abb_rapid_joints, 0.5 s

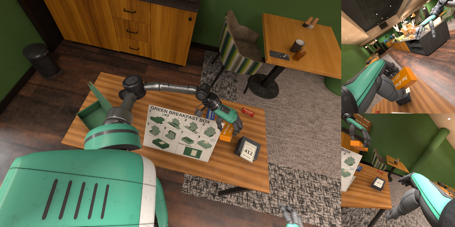R joints 46 45 -16 102 82 -69 -12, 552 -182 360, 20 38 -90, 68 61 41, 96, tips 15 -9 124, 21 103 125, 4 102 125, -12 103 122, -28 102 104. L joints 57 68 -39 110 100 -48 -9, 518 184 366, 22 -39 -90, -68 60 -43, 41, tips 15 -18 124, 21 -74 125, 4 -75 125, -12 -74 122, -27 -71 110. Torso joints 306. Base. Camera 129 -34 1065, 19 45 -87, 97 -25 9
T_ROB_R: MoveAbsJ [45.9,44.8,-16.2,101.6,82.2,-68.8,-12.2], vmax, fine, tool0;
T_ROB_R: g_MoveTo 96.0;
T_ROB_R: Set_thumb [14.9,-8.8,123.9];
T_ROB_R: Set_index [21.1,102.6,125.3];
T_ROB_R: Set_middle [3.5,102.2,124.7];
T_ROB_R: Set_ring [-12.2,103.4,122.0];
T_ROB_R: Set_little [-27.8,101.7,103.8];
T_ROB_L: MoveAbsJ [56.9,68.4,-39.4,110.3,99.7,-48.3,-9.4], vmax, fine, tool0;
T_ROB_L: g_MoveTo 41.2;
T_ROB_L: Set_thumb [15.0,-18.3,124.1];
T_ROB_L: Set_index [21.3,-74.2,125.1];
T_ROB_L: Set_middle [3.8,-74.7,124.9];
T_ROB_L: Set_ring [-12.5,-74.3,121.8];
T_ROB_L: Set_little [-27.2,-71.2,109.6];
Set_torso [305.6];
Set_base [0.0,0.0,0.0];

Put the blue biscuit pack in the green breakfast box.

T_ROB_R: MoveAbsJ [45.9,44.8,-16.1,101.6,82.3,-68.8,-12.3], vmax, fine, tool0;
T_ROB_R: Set_thumb [15.0,-8.1,124.0];
T_ROB_R: Set_index [21.0,103.1,124.8];
T_ROB_R: Set_middle [3.6,102.4,124.7];
T_ROB_R: Set_ring [-12.1,103.4,122.0];
T_ROB_R: Set_little [-28.0,101.6,104.0];
T_ROB_L: MoveAbsJ [57.0,68.4,-39.4,110.3,99.6,-48.4,-9.3], vmax, fine, tool0;
T_ROB_L: g_MoveTo 26.2;
T_ROB_L: Set_thumb [14.8,-35.5,120.4];
T_ROB_L: Set_index [20.9,-64.0,123.3];
T_ROB_L: Set_middle [3.9,-70.4,123.9];
T_ROB_L: Set_ring [-12.3,-71.3,121.3];
T_ROB_L: Set_little [-27.3,-71.5,109.6];
Set_base [6.2,-8.2,3.3];
